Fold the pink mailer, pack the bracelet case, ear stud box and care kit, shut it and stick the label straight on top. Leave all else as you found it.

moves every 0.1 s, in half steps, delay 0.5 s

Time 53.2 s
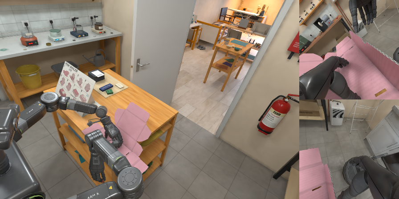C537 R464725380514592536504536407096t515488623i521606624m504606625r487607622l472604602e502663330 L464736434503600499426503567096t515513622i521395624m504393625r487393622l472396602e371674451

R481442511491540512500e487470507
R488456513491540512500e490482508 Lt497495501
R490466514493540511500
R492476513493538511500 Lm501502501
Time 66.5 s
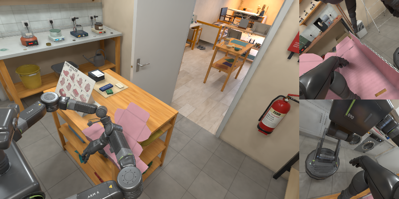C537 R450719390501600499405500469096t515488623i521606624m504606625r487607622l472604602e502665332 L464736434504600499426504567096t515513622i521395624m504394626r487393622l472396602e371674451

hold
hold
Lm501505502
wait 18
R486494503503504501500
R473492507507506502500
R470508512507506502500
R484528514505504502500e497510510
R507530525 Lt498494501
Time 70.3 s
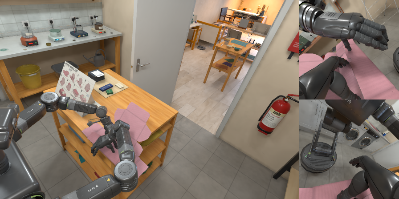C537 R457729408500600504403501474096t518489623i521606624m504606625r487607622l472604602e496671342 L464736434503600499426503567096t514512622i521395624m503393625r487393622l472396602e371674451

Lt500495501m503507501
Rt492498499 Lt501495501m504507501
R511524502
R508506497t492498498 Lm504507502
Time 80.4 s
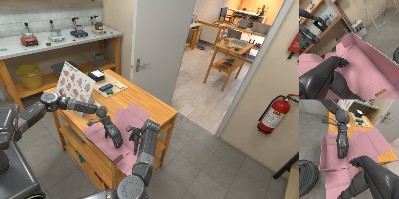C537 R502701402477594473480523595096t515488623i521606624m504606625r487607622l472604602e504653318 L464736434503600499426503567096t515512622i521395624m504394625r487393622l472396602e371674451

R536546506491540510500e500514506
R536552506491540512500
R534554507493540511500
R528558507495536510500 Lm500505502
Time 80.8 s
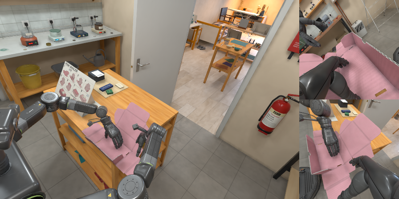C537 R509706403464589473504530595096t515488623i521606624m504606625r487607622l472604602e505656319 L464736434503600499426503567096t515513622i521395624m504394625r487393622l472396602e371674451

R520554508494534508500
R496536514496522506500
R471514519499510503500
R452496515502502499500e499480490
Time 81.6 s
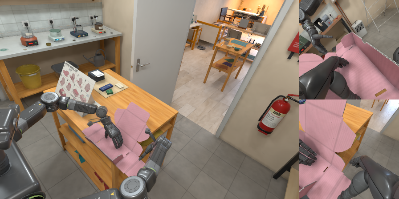C537 R517724407443581487541542581096t515488623i521606624m504606625r487607622l472604602e505664322 L464736434503600499426503567096t515513622i521395624m504394625r487393622l472396602e371674451

R424474478505520477500
R423480504502520476500e481440494
R428484530501518478500e479458531
R441492557498518482500i502498501e478476563
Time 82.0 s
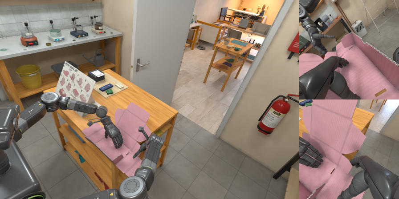C537 R507722407446584490544539581096t515488623i520607624m504606625r487607622l472604602e506657315 L464736434503600499426503567096t515513622i521395624m504394625r487393622l472396602e371674451

R455500571493520486500
R465512576492526490500
R473522575494532494500 Lm501504502
R482528564497532497500
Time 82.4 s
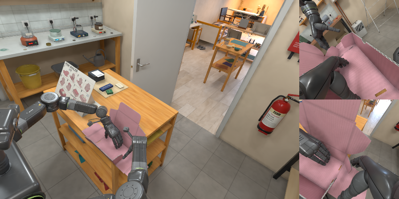C537 R494717404459591498559528576096t515488623i520607624m504606625r487607622l472604602e503645311 L464736434503600499426503567096t515513622i521395624m504394625r487393622l472396602e371674451

R490526550499526498500i501500500
R495516529500516500500
R495502510501506502500i501501500
R482480491499496509500
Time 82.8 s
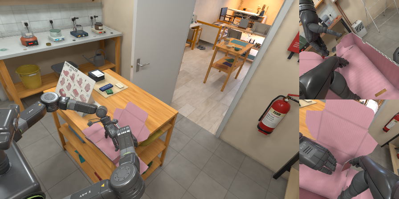C537 R486718417467594500572525565096t515488623i521605625m504606625r487607622l472604602e496643328 L464736434503600499426503567096t515513622i521395624m504394625r487393622l472396602e371674451

R467460480498488513500i500502499 Lm500505501
R467440480498488513500e505478471
R476428487500490511500e498470475
R490424495e494472483
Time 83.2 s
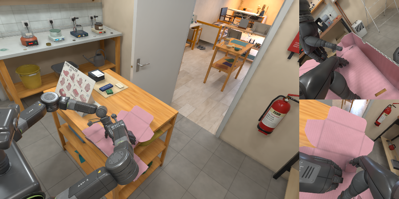C537 R483722426468595504581525553096t515488623i522604625m504606625r487607622l472604602e493644337 L464736434503600499426503567096t515512622i521395624m504393625r487393622l472396602e371674451

R500430500i499500500
R504454501 Lm501505502
R504478501
hold
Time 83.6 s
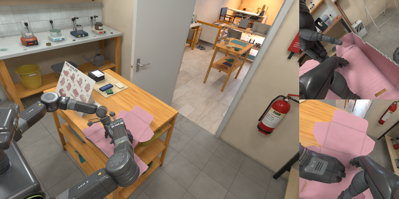C537 R478714423462592501576531557096t515488623i522606624m504606625r487607622l472604602e493640332 L464736434503600499426503567096t515512622i521395624m504394625r487393622l472396602e371674451

hold
hold
hold
hold
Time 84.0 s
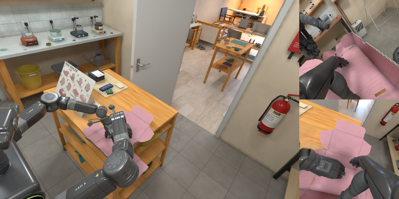C537 R477702422460592501575532558096t515488623i521606624m504606625r487607622l472604602e493637330 L464736434503600499426503567096t515512622i521395624m504393625r487393622l472396602e371674451

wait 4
Lm501505503
hold
hold
R516502498497510499500
R541508496496524499500
R566510494496532499500
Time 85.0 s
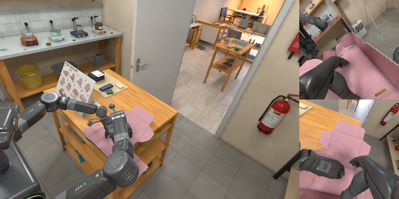C537 R477702422460592501575532558096t515488623i521606624m504606625r487607622l472604602e493637330 L464736434503600499426503567096t515512622i521395624m504393625r487393622l472396602e371674451

R583510490498530501500 Lm500505501
R598506489503526501500e516514484
R608506488504522501500e519518481
R613506490509520501500e521524482
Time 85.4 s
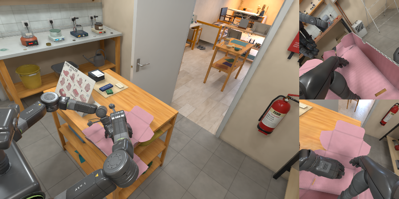C537 R479703422460592501577533555096t515488623i521606624m504606625r487607622l472604602e493637331 L464736434504600499426504567096t515512622i521395624m504393626r487393622l472396602e371674451

R618508491511518500500e522530479
R618512493513516500500e523536486
R617516495515516499500e521538493
R613524501517518500500e517540500
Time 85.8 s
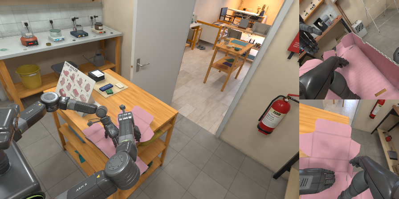C537 R495704421460591509586533539096t515488623i521606624m504606625r487607622l472604602e495640328 L464736434503600499426503567096t515512622i521395624m504393625r487393622l472396602e371674451

R611532503519522500500
R603542511518528498500
R594552516518532496500
R576560524516538497500
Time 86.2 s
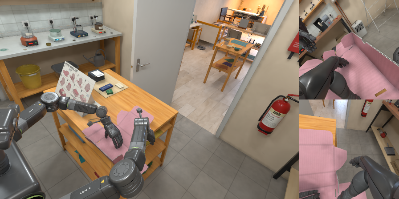C537 R518706420461590519590532531096t515488623i521606624m504606625r487607622l472604602e500647325 L464736434503600499426503567096t515512622i521395624m504394625r487393622l472396602e371674451

R556566527514540497500
R537564532511540496500
R522562533509540495500
R501544534505532496500
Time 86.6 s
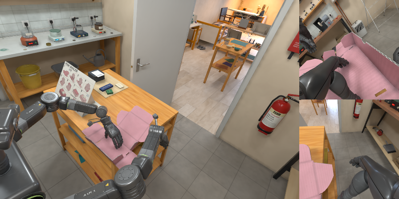C537 R539713422466587535594528520096t515488623i521606624m504606625r487607622l472604602e502656328 L464736434503600499426503567096t515512622i521395624m504394625r487393622l472396602e371674451

R476520534499516498500
R461492528494502502500 Lt498494501
R456478520491494503500
R456464503491490510500
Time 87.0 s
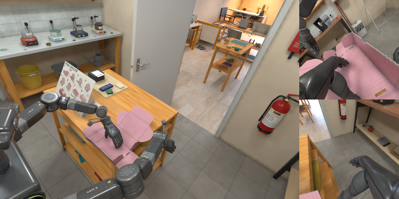C537 R550725427478584550597526498096t515488623i521606624m504606625r487607622l472604602e499664336 L464736434503600499426503567096t515513622i521395624m504394625r487393622l472396602e371674451

R457454485493486515500
R458448470496486518500
R453448463498488520500
R450452460500490519500
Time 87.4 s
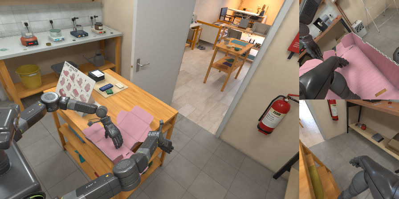C537 R546728433484584551596526488096t515488623i521606624m504606625r487607622l472604602e496664342 L464736434503600499426503567096t515513622i521395624m504394625r487393622l472396602e371674451

R449454456500492517500
R455460461501492515500
R465470468500494511500t501499500
R481484483
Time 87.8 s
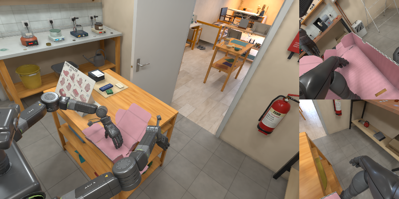C537 R537720430472584546594534495096t514489623i521606624m504606625r487607622l472604602e499658335 L464736434503600499426503567096t515513622i521395624m504394625r487393622l472396602e371674451

R496498499499500503500t500499499
R510516518501502502500
R525534536501504502500t500499500
R543542534500506500500
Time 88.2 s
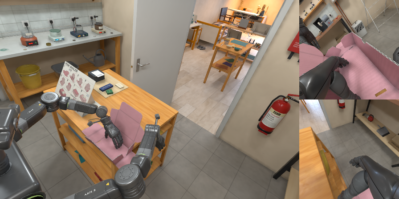C537 R528711422461581544590544500096t515488623i521606624m504606625r487607622l472604602e502652324 L464736434503600499426503567096t515513622i521395624m504394625r487393622l472396602e371674451

R558536520500506500500t499500500 Lm501505502
R564520497t499500500e496528525
R562506478e500516506
R545496476
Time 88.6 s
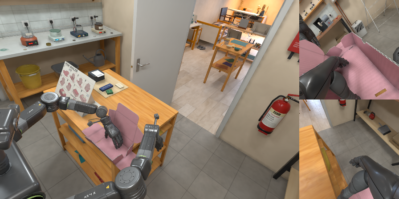C537 R527712423459580544589545500096t516487622i521606624m504606625r487607622l472604602e502655327 L464736434503600499426503567096t515512622i521395624m504394625r487393622l472396602e371674451

R522498484
hold
hold
hold
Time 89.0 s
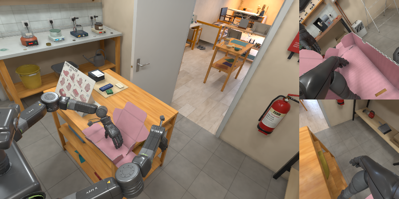C537 R538718426460580545589546497096t515487623i521606624m504606625r487607622l472604602e500661333 L464736434503600499426503567096t515512622i521395624m504394625r487393622l472396602e371674451

hold
hold
R500498500
hold
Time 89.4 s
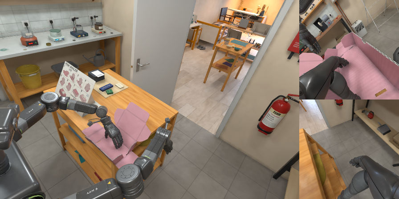C537 R542718423460580545589546497096t515487623i521606624m504606625r487607622l472604602e501661332 L464736434503600499426503567096t515512622i521395624m504394625r487393622l472396602e371674451

R498498501 Lm500505501
hold
hold
Lm500505502
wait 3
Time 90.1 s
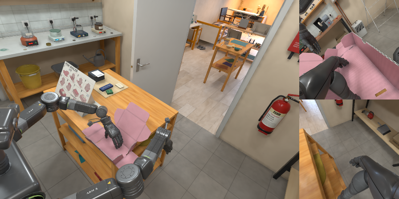C537 R542717423461580545589546497096t515487623i521606624m504606625r487607622l472604602e501661332 L464736434503600499426503567096t515513622i521395624m504394625r487393622l472396602e371674451

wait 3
Lm500505503
hold
hold
R495482485499496498500
R488462470500494494500
R487430464503498490500
R488408472507504489500 Lm500505501
R498394494506508494500e490446484
